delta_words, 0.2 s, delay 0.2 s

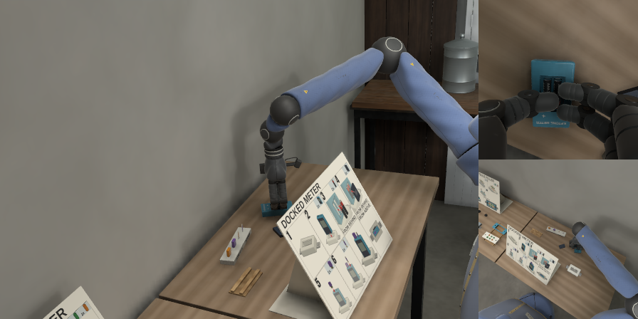R 47 863 1559, 1 100 0, 1 0 -100, 0, tips 0 -11 159, 15 9 160, -15 9 160. Base. Camera 894, -4 40 91, 100 10 0

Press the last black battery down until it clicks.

R right 1 down 8 away 1 ccw 1t500515490i500487493m500487493 B500500500
